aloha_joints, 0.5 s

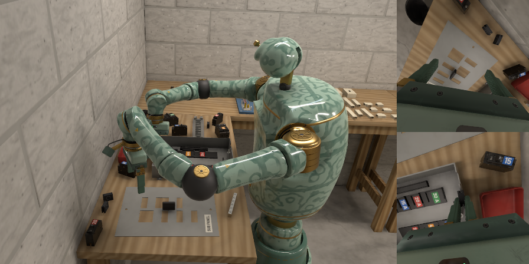R joints 83 35 -75 91 -126 101 112, 536 -131 936, 1 24 -97, 100 -1 1, 11. L joints 91 29 -71 82 129 -131 123, 561 169 1010, 0 0 -100, 43 -91 0, 110. Torso joints 301. Base. Camera 387 1053 1661, -2 -88 -47, -100 0 4
[1.595, 0.504, -1.239, 1.424, 2.247, -2.285, 2.152, 1.00, 1.455, 0.605, -1.309, 1.580, -2.207, 1.771, 1.963, 0.10, 0.301, 0.000, 0.000, 0.000]

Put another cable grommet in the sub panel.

[1.595, 0.504, -1.239, 1.425, 2.248, -2.285, 2.153, 1.00, 1.386, 0.636, -1.257, 1.581, -2.166, 1.698, 1.945, 0.00, 0.301, 0.000, 0.000, 0.000]
